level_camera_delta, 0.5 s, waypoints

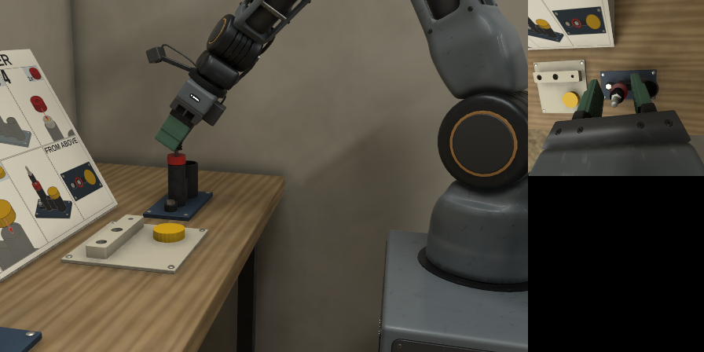R -151 188 967, -56 83 3, 6 0 100, 45. Camera 318, 1 25 97, 100 -3 0

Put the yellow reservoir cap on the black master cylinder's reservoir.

R502457485508484493517
